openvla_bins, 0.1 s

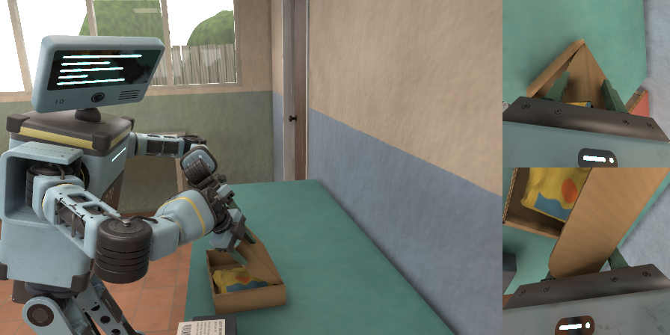R -12 236 1081, 52 68 52, 36 -72 59, 60. L -55 179 1292, 59 80 12, 61 -35 -71, 60. Base. Camera 693, -3 -96 -27

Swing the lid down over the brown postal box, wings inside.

128 128 128 128 128 128 139 128 128 128 128 128 128 139 128 128 128
